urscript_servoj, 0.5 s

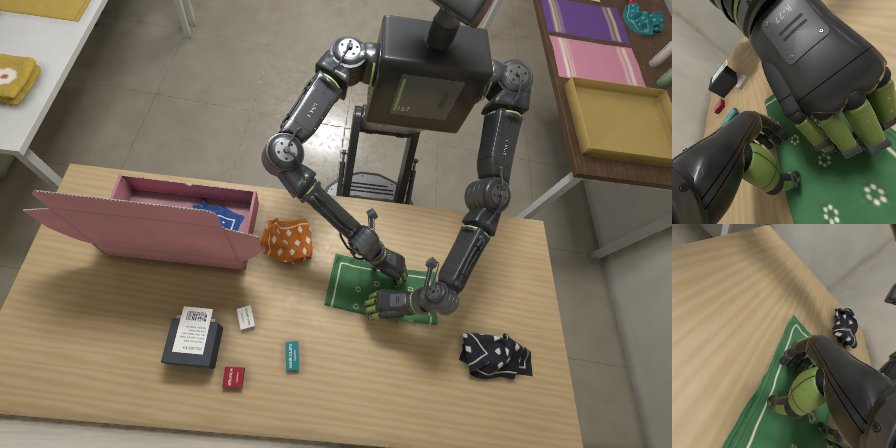R joints 81 28 -108 86 104 -35 -41, 483 -28 22, 7 -2 -100, 7 100 -2, 50, tips 15 14 125, 21 79 125, 4 79 125, -13 80 122, -27 82 109. L joints 71 -4 -74 23 103 -65 -81, 595 -32 23, 6 0 -100, 8 100 1, 50, tips 15 -14 124, 21 -79 125, 4 -80 125, -13 -80 121, -28 -82 109. Torso joints 429. Base. Camera 849 -256 1082, -43 6 -90, -8 99 10
servoj([1.4163, 0.4918, -1.8887, 1.5009, 1.8153, -0.6029, -0.7111]) # right
rq_move(122) # right
set_thumb([0.015, 0.014, 0.125]) # right
set_index([0.021, 0.079, 0.125]) # right
set_middle([0.004, 0.079, 0.125]) # right
set_ring([-0.013, 0.080, 0.122]) # right
set_little([-0.027, 0.082, 0.109]) # right
servoj([1.2313, -0.0618, -1.2898, 0.4038, 1.7932, -1.1415, -1.4112]) # left
rq_move(122) # left
set_thumb([0.015, -0.014, 0.124]) # left
set_index([0.021, -0.079, 0.125]) # left
set_middle([0.004, -0.080, 0.125]) # left
set_ring([-0.013, -0.080, 0.121]) # left
set_little([-0.028, -0.082, 0.109]) # left
set_torso([0.429])
set_base([0.000, 0.000, 0.0000])

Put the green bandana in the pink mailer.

servoj([1.3919, 0.4855, -1.8844, 1.4785, 1.8146, -0.5969, -0.7311]) # right
servoj([1.2325, -0.1230, -1.2715, 0.2702, 1.8044, -1.1495, -1.4928]) # left
rq_move(121) # left
set_ring([-0.013, -0.080, 0.122]) # left
set_little([-0.027, -0.081, 0.109]) # left
set_base([0.000, 0.000, 0.0001])
